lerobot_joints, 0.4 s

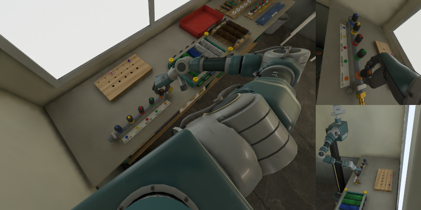R joints 16 74 -49 106 94 -36 -52, 396 -266 113, 1 -2 -100, 47 88 -1, 25, tips 15 26 124, 23 66 125, 6 66 125, -10 42 56, -22 41 51. Torso joints 905. Base. Head -34 66. Camera 101 -39 753, 34 -23 -91, -57 -82 0
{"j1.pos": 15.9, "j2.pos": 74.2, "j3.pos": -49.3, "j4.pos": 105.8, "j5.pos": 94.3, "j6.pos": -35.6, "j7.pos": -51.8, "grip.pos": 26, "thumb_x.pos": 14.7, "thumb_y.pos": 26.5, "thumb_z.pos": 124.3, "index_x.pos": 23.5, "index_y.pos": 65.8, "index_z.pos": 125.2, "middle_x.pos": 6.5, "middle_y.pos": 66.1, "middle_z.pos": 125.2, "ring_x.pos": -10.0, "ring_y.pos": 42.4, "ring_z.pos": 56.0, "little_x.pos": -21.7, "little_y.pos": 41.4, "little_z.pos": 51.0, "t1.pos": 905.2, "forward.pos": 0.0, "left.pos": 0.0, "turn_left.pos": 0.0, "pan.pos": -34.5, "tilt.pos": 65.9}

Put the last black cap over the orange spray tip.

{"j1.pos": 11.3, "j2.pos": 76.9, "j3.pos": -49.3, "j4.pos": 112.4, "j5.pos": 65.5, "j6.pos": -25.6, "j7.pos": -9.1, "grip.pos": 10, "thumb_x.pos": 16.2, "thumb_y.pos": 39.1, "thumb_z.pos": 121.2, "index_x.pos": 22.5, "index_y.pos": 60.2, "index_z.pos": 124.0, "middle_x.pos": 6.2, "middle_y.pos": 58.7, "middle_z.pos": 123.2, "ring_x.pos": -10.1, "ring_y.pos": 42.6, "ring_z.pos": 55.7, "little_x.pos": -21.3, "little_y.pos": 41.4, "little_z.pos": 51.0, "t1.pos": 905.1, "forward.pos": 0.0, "left.pos": -0.1, "turn_left.pos": 0.0, "pan.pos": -34.5, "tilt.pos": 65.9}
